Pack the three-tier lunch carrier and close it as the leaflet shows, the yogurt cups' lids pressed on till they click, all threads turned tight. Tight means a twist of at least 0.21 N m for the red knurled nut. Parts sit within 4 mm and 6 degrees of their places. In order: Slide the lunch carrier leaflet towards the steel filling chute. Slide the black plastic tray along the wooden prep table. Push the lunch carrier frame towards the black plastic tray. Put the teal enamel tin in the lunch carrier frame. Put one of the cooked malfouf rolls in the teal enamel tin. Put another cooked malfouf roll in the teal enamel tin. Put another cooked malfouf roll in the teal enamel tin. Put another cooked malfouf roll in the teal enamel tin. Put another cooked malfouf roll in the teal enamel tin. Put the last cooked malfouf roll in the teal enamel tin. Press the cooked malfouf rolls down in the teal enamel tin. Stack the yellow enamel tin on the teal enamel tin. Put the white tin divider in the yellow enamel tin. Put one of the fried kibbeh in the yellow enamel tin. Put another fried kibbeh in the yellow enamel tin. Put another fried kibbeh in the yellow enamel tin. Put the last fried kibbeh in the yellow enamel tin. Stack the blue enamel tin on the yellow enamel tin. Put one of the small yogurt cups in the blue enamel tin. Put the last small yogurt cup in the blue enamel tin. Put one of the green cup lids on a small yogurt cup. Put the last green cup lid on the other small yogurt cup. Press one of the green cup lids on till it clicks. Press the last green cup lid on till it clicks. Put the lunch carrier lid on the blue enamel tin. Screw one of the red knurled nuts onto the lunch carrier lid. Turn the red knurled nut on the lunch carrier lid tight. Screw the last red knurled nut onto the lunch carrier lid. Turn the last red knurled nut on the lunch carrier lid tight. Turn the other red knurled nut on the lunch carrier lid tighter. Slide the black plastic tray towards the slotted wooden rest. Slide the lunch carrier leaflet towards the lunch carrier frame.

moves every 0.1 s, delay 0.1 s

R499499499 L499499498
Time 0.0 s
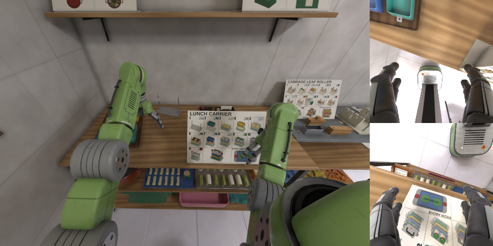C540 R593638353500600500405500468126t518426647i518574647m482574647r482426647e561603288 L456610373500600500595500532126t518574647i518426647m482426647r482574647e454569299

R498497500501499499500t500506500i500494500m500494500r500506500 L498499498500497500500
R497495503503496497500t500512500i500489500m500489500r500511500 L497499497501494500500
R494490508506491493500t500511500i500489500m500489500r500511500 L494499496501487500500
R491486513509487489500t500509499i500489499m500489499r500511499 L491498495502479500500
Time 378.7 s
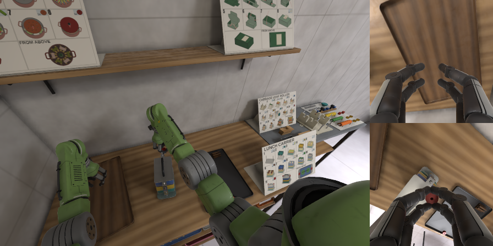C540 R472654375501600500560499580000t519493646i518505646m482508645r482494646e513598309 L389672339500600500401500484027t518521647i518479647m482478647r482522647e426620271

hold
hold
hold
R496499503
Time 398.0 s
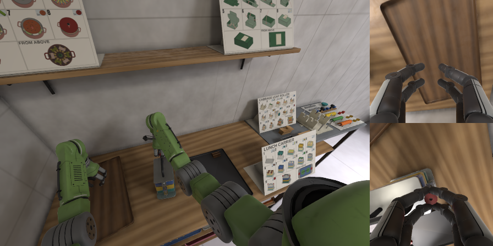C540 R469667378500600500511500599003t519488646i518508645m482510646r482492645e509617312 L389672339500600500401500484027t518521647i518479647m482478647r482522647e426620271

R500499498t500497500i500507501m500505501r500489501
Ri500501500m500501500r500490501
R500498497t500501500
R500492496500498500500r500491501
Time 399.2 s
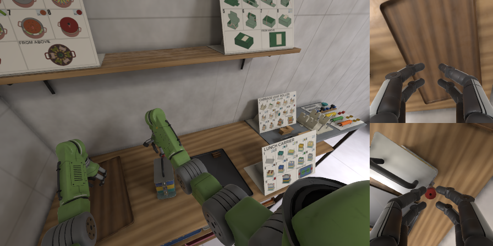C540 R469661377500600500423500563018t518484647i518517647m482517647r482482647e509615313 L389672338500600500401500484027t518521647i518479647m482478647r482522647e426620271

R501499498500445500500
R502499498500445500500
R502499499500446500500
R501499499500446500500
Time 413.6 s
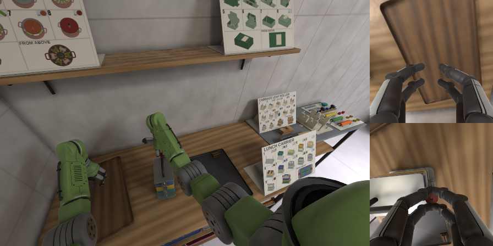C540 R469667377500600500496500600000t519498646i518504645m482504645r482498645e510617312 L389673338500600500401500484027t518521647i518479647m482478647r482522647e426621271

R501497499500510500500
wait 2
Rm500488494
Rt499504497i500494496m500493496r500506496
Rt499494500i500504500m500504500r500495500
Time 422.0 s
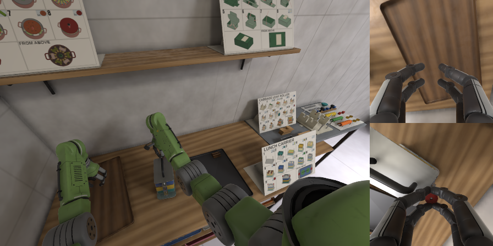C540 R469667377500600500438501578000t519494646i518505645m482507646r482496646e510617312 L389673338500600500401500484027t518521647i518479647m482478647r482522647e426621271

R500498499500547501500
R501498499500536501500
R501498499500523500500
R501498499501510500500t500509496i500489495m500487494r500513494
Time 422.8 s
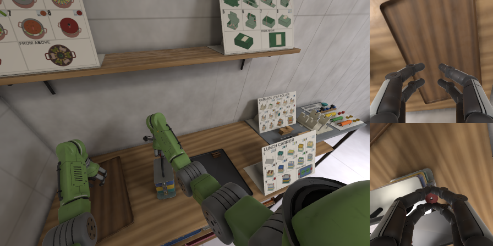C540 R469667377500600500511500599000t519493646i518505645m482507646r482496646e510618312 L389673339500600500401500484027t518521647i518479647m482478647r482522647e426621271

Rt500507497i500491496m500490495r500511495
Rt500503499i500497499m500495498r500503498
Rt500499500i500502500m500501500r500497500
Rt500493500i500508500m500506500r500492500
Rt499491500i500511500m500510500r500487500
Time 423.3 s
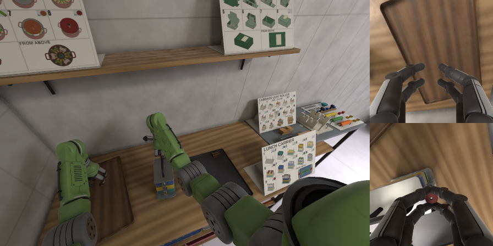C540 R469667377500600500511500599000t519493646i518506646m482508646r482494646e510618312 L389673339500600500401500484027t518521647i518479647m482478647r482522647e426621271

Ri500512501m500510500r500487500
Ri500508501m500505500r500489500
Ri500503501
Ri500499500r500492501
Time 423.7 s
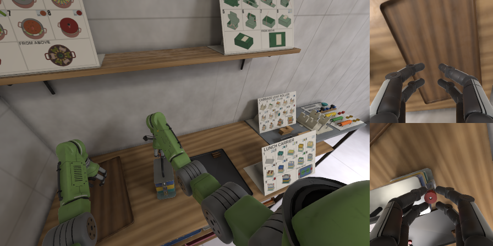C540 R469667378500600500511500599017t518484646i518517646m482517646r482486645e510617312 L389673338500600500401500484027t518521647i518479647m482478647r482522647e426621271

R500497496500499500500i500499500r500492502
R500491496500497500500
R501488496500487500500r500493502
R501490497500471500500r500495502
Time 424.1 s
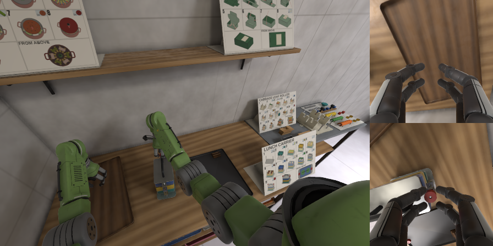C540 R469665377500600500508500600017t518484646i518517647m482517646r482482646e510617312 L389673338500600500401500484027t518521647i518479647m482478647r482522647e426621271

R501494498500458500500r500502501
R501496499500451500500r500505500
R502497499500448500500
R502498499500447500500r500504499
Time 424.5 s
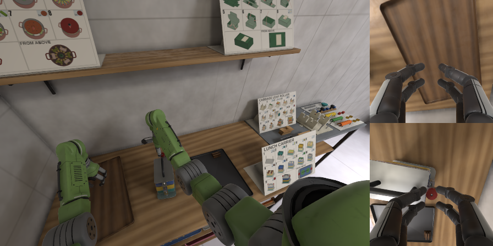C540 R469663377500600500453500588017t518484646i518517647m482517646r482480647e510616313 L389673339500600500401500484027t518521647i518479647m482478647r482522647e426621271

R502499499500447500500
R501499499500447500500
R501499499500447500500
R501499498500447500500
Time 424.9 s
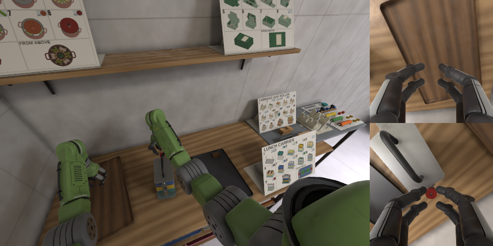C540 R469662377500600500404500528017t518484646i518517647m482517646r482483647e510614312 L389673338500600500401500484027t518521647i518479647m482478647r482522647e426621271

R502499499500447500500
R502499499500447500500
R501499499500447500500
R501499498500447500500
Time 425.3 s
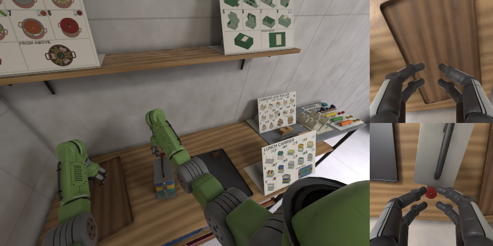C540 R469662377500600500418500442017t518484646i518517647m482517646r482483647e510612312 L389673339500600500401500484027t518521647i518479647m482478647r482522647e426621271

R501499498500447500500
R502499499500448500500
R502499499501447500500
R501499499500447501500
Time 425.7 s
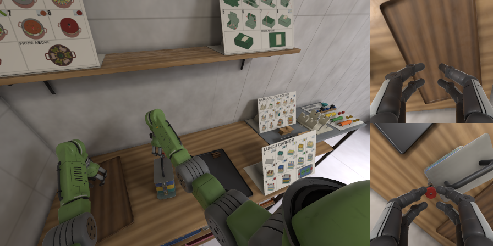C540 R469662377500600500474500403017t518484646i518517647m482517646r482483647e510610312 L389673339500600500401500484027t518521647i518479647m482478647r482522647e426621271

R501499499500447500500
R502498499500447500500
R501500498500447500500
R501501499500448500500
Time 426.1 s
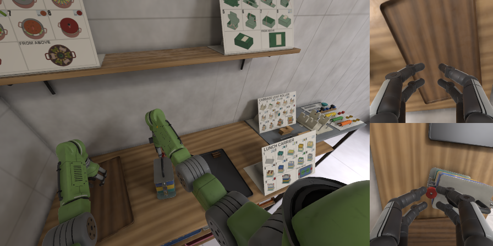C540 R469662377500600500552500414017t518484646i518517647m482517646r482483647e510608312 L389673339500600500401500484027t518521647i518479647m482478647r482522647e426621271

R501503499500450500500
R502504499500454501500
R502506498500465501500
R502511498500482500500
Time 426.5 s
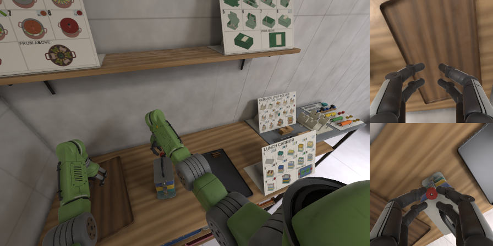C540 R469664377500600500596500472017t518484646i518517647m482517646r482483647e510605312 L389673339500600500401500484027t518521647i518479647m482478647r482522647e426621271

R501510499500493500500
R501505499
hold
hold
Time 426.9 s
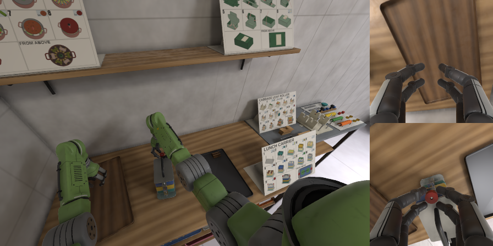C540 R469668377500600500599500490017t518484646i518517647m482517646r482483647e510607311 L389673339500600500401500484027t518521647i518479647m482478647r482522647e426621271

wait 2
Rt500502500i500497500m500498500r500503500
Rt500505500i500495500m500496500r500505500
Ri500495500r500505500
Rt500505500i500495500m500496500r500505500
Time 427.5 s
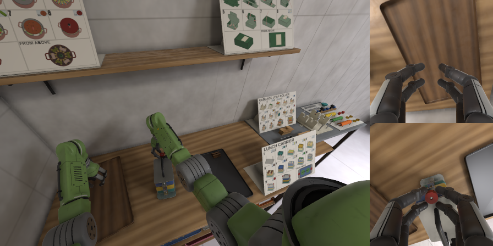C540 R469668377500600500599500489013t518486646i518515647m482516646r482485647e510607311 L389673339500600500401500484027t518521647i518479647m482478647r482522647e426621271

Rt500505500i500495500m500496500r500505500
Rt500505500i500495500m500496500r500505500
Rt501500500i500494500m500496500r500505500
Rt500499500i500494500m500496501r500505500
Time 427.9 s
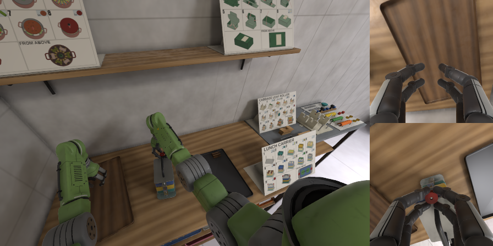C540 R469667377500600500599500489003t518491647i518510647m482511646r482491647e510607311 L389673339500600500401500484027t518521647i518479647m482478647r482522647e426621271

Rm500496500
Rm500495500
Rt500505498i500492496m500494497r500507497
Rt500509496i500486493m500489494r500513493
R500499499500502500500t500513494i500481490m500484491r500519490
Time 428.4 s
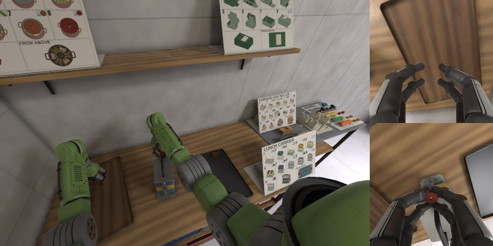C540 R469667377500600500599500489001t518491647i518507648m482507647r482493648e510607311 L389673339500600500401500484027t518521647i518479647m482478647r482522647e426621271

R501499499501510500500i500483491r500517491
R501498498501521500500t500509496i500486493m500487494r500514493
R501498498500536500500t500507497i500489494m500490495r500511494
R501498499500547500500i500488494m500489495r500512494
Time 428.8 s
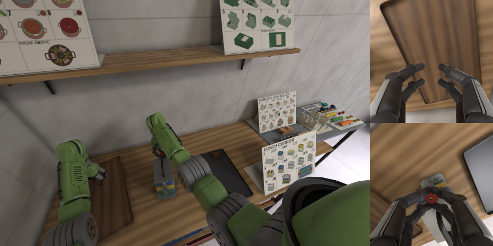C540 R469668377500600500596500474000t518493646i518505646m482507646r482495646e510608311 L389673338500600500401500484027t518521647i518479647m482478647r482522647e426621271

R501498499500552500500t500509496i500486493m500487494r500514493
R501498498500552500500t500510496i500484492m500485493r500515492
R501499498500553500500t500508496m500485492r500516491
R500499498501553500500t500508496m500484492r500517491
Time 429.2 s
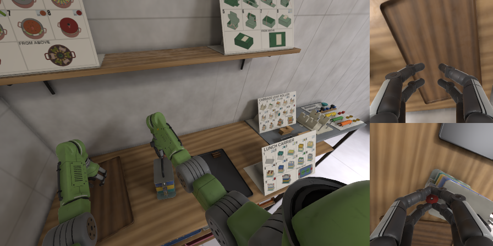C540 R469668377500600499554499416000t519495645i518502645m482507646r482495646e510610311 L389673338500600500401500484027t518521647i518479647m482478647r482522647e426621271

R500498498501552500500i500487493
R500498499501552500500
R500498499500553500500
R500498499500553500500
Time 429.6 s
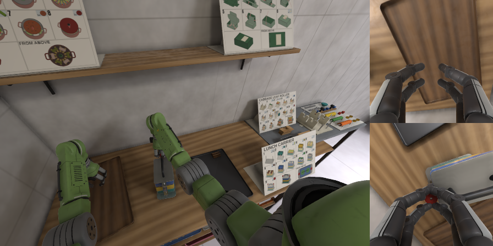C540 R469668377500600500468500405000t519494646i518501645m482507646r482496646e510613311 L389673339500600500401500484027t518521647i518479647m482478647r482522647e426621271

R500498499500553500500
R501498499501552500500
R501498499501552500500
R501498499500553501500t499510495
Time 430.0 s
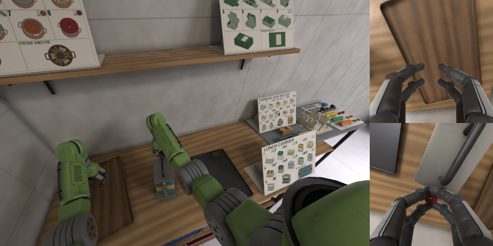C540 R469668377500600500415500447000t519494646i518500645m482507646r482496646e510615312 L389673338500600500401500484027t518521647i518479647m482478647r482522647e426621271

R501498499500552501500
R501498499500552500500
R501498499500553500500
R501498499500553500500
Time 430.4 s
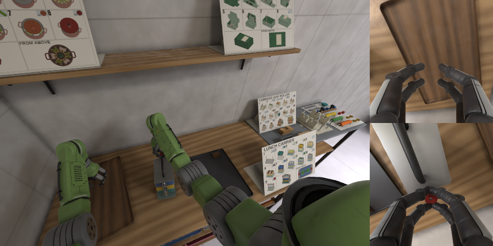C540 R469668377500600500403500523000t519493646i518500645m482507646r482496646e510616312 L389673338500600500401500484027t518521647i518479647m482478647r482522647e426621271

R501498499500552500500
R501498498500552500500
R501498498501553500500
R501498498501551500500
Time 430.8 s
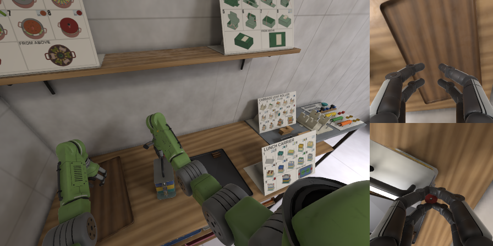C540 R469668377500600500448500585000t519493646i518500645m482507646r482496646e510617312 L389673338500600500401500484027t518521647i518479647m482478647r482522647e426621271

R501498498500541500500
R501498498500529500500
R501498498500515500500t499509496i500490495m500486494r500514493
Rt499507497i500493496m500489495r500512494
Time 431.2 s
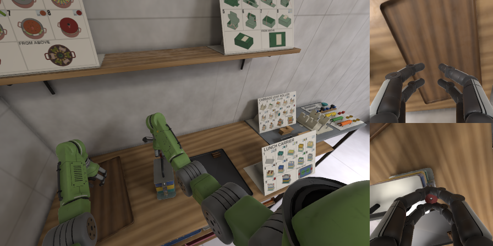C540 R469668377500600500507500600000t519494646i518500645m482507646r482496646e510618312 L389673338500600500401500484027t518521647i518479647m482478647r482522647e426621271

Ri500492496m500488494
Rr500513494
Rt500508496i500490495m500486493r500514493
Rt500510496i500488494m500484493r500516492
Rt500508496i500490495m500486494r500514493
Rt499509496i500488494m500484493r500516492
Rt499506497i500492496m500488495r500512495
R502497498t499507497
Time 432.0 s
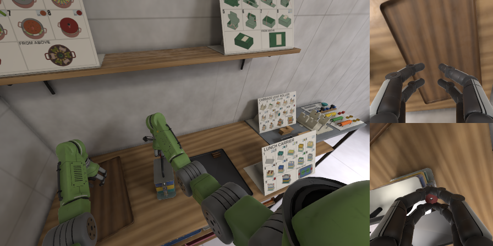C540 R469668377500600500510500599000t519494646i518501645m482507646r482496647e510618312 L389673338500600500401500484027t518521647i518479647m482478647r482522647e426621271

Ri500491495m500487494r500513493
hold
Ri500491496r500512494
Rm500487494
Rt500505497i500493497m500489495r500510495 L501496499501500500500
Rt500499499i500502499m500497498r500501498 L501492499
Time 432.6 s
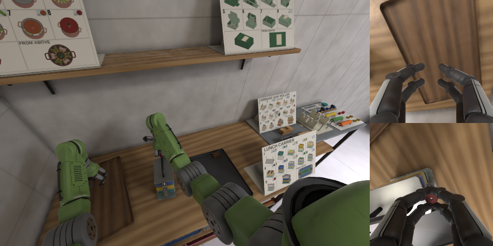C540 R469668377500600500510500599000t519494646i518501645m482508647r482496647e510618312 L389673338500600500401500484027t518521647i518479647m482478647r482522647e426621271

R501494498t500492500i500512500m500506499r500491499 L502485498502500501500
R501488498t499489501i500516501m500509500r500488500 L502476497504500503500
R501477498t499490501i500517502m500509500r500487500e498496503 L502466497506500503500e503491495
R502467498t500495501i500510502m500506501 L501459498506500503500
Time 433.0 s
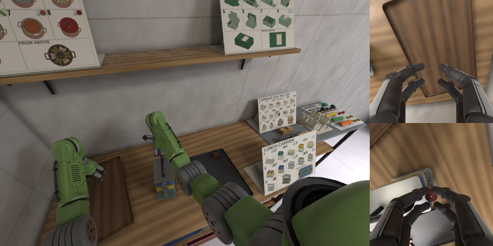C540 R469664377500600500510500599010t519486646i518512646m482513646r482488646e510617312 L389665338498600505401498484027t518521647i518479647m482478647r482522647e427620269

R504467498500499500500t500499500i500503500m500502500r500497500 L501459498506500503500
R508475498500496500500i500499500 L501463499505500503500
R518487496499490500500r500501500 L501473499504500503500
R528494494499484500500 L501482500
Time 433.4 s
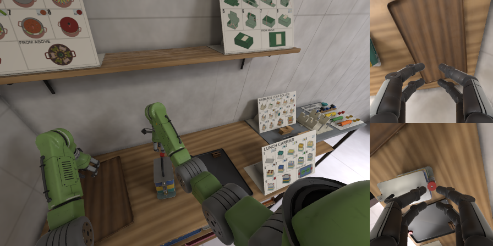C540 R471652377500600501506499600018t518483646i518517646m482517646r482483646e509614314 L389648338493599514401495484027t518521647i518479647m482478647r482522647e428615267

R537503492500478500500 L502489499501500501500
R542510491500472500500
R542520490499468499500
R537532491499468499500 L501499499
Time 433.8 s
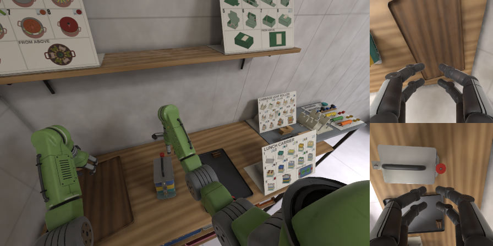C540 R487654373499600501470499595017t518483646i518516646m482517646r482483646e518619309 L389644338492598515401494484027t518521647i518479647m482478647r482522647e428614266

R532540493500468499500
R530542494500468499500
R528539494500471500500
R524533494500475500500
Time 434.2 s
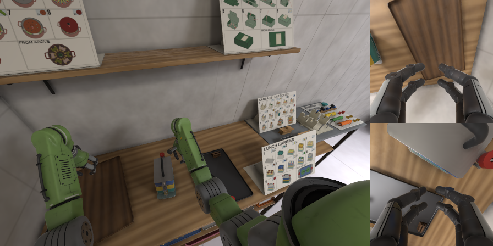C540 R502673370500600500426500567017t518483646i518516646m482517646r482483646e528631300 L389644339492599515401494484027t518521647i518479647m482478647r482522647e428614267

R518524495500481500500
R512515496500488500500
R507508497500494500500
hold
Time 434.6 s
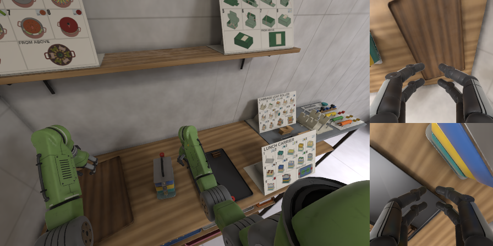C540 R507681369499600500414500551017t518483646i518516646m482517646r482483646e531634298 L389644339492598515401494484027t518521647i518479647m482478647r482522647e428614267

Re501483497
hold
R501499499
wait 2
R501500499
hold
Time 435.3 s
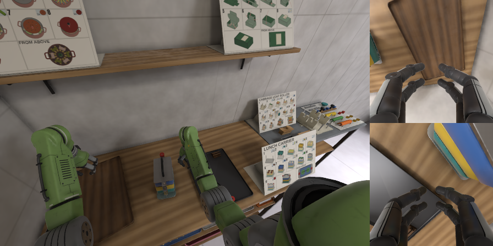C540 R507681369500600500414500550017t518483646i518516646m482517646r482483646e531634297 L389644339492598515401494484027t518521647i518479647m482478647r482522647e428614267

hold
hold
B499500497
B497498487
R501499499 B495496472
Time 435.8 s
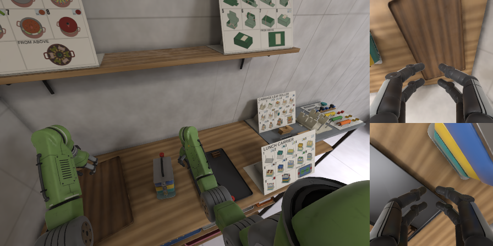C540 R508682369500600500414500550017t518483646i518516646m482517646r482483646e531634297 L389644338492599515401494484027t518521647i518479647m482478647r482522647e428614266

B492494458
B489492447
B487491438
B485490431
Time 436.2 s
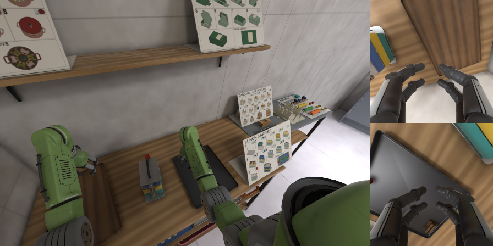C540 R508682369500600500414500550017t518483646i518516646m482517646r482483646e530634298 L390644338492599515401495484027t518521647i518479647m482478647r482522647e427614265

B485490427
B485490428
B486491431
B487491437
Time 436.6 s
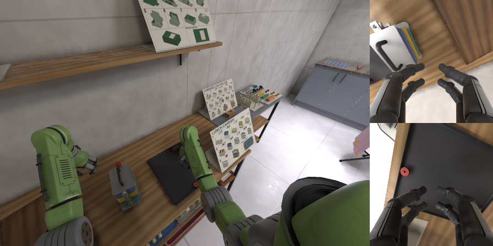C540 R507682369499600500414500550017t518483646i518516646m482517646r482483646e531634297 L389644338492599515401494484027t518521647i518479647m482478647r482522647e428614267

B489493446
B491494458
B494496471
B497498486
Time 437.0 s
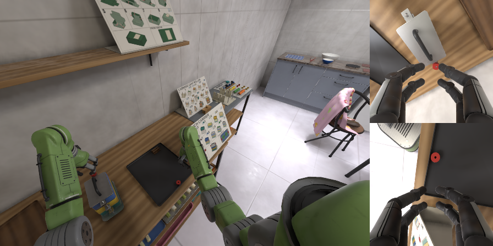C540 R507682369499600500414499550017t518483646i518516646m482517646r482483646e529634298 L389644339492599515401494484027t518521647i518479647m482478647r482522647e426614266

hold
hold
hold
hold
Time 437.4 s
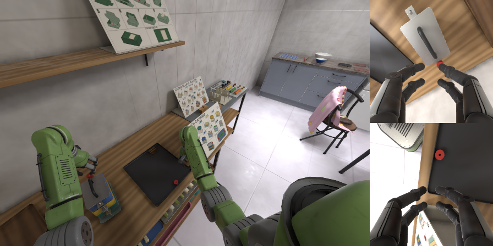C540 R507682369500600500414500550017t518483646i518516646m482517646r482483646e532634297 L389644339492599515401494484027t518521647i518479647m482478647r482522647e428614267

hold
hold
hold
hold
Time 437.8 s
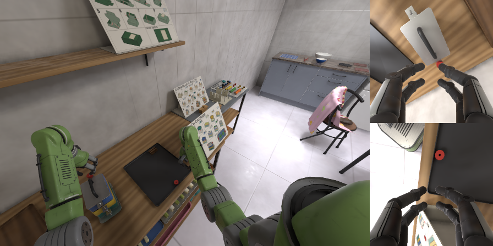C540 R507681369499600500414500550017t518483646i518516646m482517646r482483646e531634297 L389644339492598515401494484027t518521647i518479647m482478647r482522647e428614267

hold
hold
R500500499
R497502496500499500500t500505500i500495500m500496500r500504500
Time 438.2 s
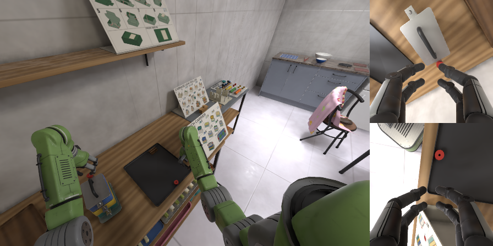C540 R507682369500600500414500550017t518483646i518516646m482517646r482483646e532634297 L389644339492599515401494484027t518521647i518479647m482478647r482522647e428614267

R493505491500497500500
R485511484500495500500m500496500
R478515479500493500500t500505500i500495500m500495500r500504500
R474518476500492500500i500495500r500504500
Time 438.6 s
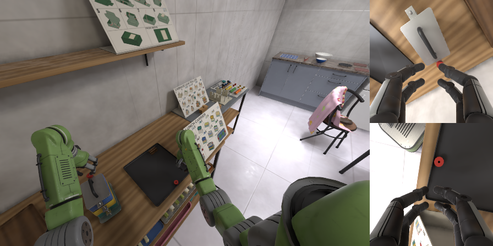C540 R502685365500600499411500545008t518488646i518512646m482513646r482487646e530636295 L389644339492598515401494484027t518521647i518479647m482478647r482522647e428614267

R475517477501492500500t500505500i500495500m500495500r500504500
R481513482501494500500t500505500i500495500m500495500r500504500
R489508489500496500500i500496500m500495500r500504500
R496503494m500496500r500504500
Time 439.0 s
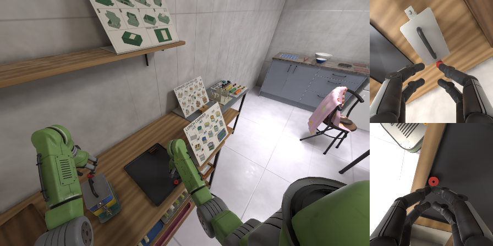C540 R493692357501600500407500536000t518494647i518507647m482508647r482491646e528639289 L389644339492599515401494484027t518521647i518479647m482478647r482522647e428614267

Rm500497500r500504500
R501499500t500505498i500493497m500495498r500505498
Ri500492497m500494497
Rt500505498
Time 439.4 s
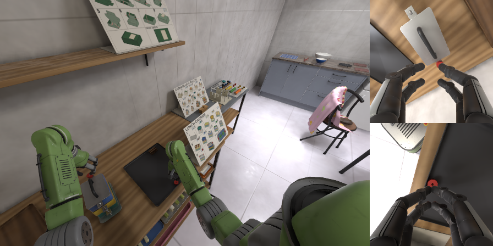C540 R492693356500600500406500535000t518494647i518507647m482506647r482493647e528640288 L389644339492599515401494484027t518521647i518479647m482478647r482522647e428614267

Rt500505498
R500500499r500505498
R500505500
R499510500i500493497
R499514501t500504498
R500516500500500501500i500494497r500504498
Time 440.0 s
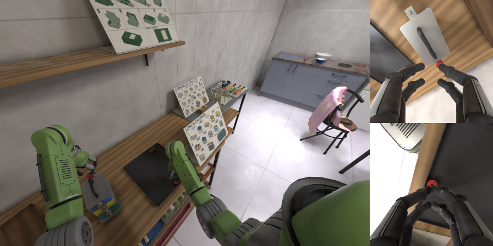C540 R492695356500600500406500535000t518494647i518506647m482505646r482493646e528640288 L389644339492598515401494484027t518521647i518479647m482478647r482522647e428614267

R500514500
R501510499
Rm500496498
R501502499t500506497i500492496m500493497r500507497
